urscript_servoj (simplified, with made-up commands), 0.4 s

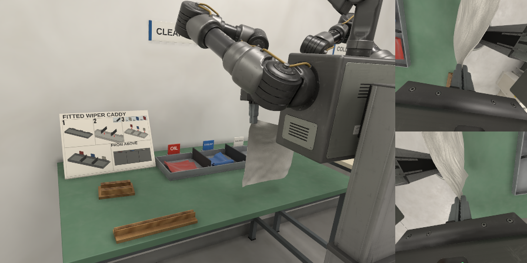R joints 126 19 -108 136 -58 27 115, 336 -126 346, -14 0 -99, 99 4 -14, 2. L joints 118 20 -95 137 -68 27 124, 325 119 347, -14 -1 -99, -99 -5 14, 2. Torso joints 844. Base. Camera -481 738 583, 86 -42 -28, -42 -91 6
right: servoj([2.1989, 0.3325, -1.8827, 2.3674, -1.0123, 0.4687, 2.0155])
right: rq_move(251)
left: servoj([2.0541, 0.3472, -1.6645, 2.3962, -1.1920, 0.4770, 2.1625])
left: rq_move(250)
set_torso([0.844])
set_base([0.000, 0.000, 0.0000])

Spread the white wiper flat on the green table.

right: servoj([2.2012, 0.3457, -1.8915, 2.3710, -1.0241, 0.4763, 1.9993])
right: rq_move(255)
left: servoj([2.0549, 0.3690, -1.6670, 2.4083, -1.1967, 0.4798, 2.1503])
left: rq_move(255)
set_base([0.000, 0.000, 0.0001])
